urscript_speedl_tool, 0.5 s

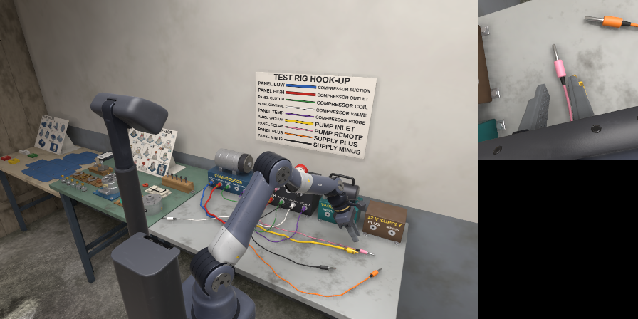R 439 754 916, 44 87 -24, -49 0 -87, 27. Base. Camera 1643, -1 41 91, 100 3 0

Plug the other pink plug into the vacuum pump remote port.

speedl(in_tool([0.001, -0.001, 0.083, 0.00, 0.00, 0.00]), a=5)
rq_move(201)
set_base([0.000, 0.000, 0.000])
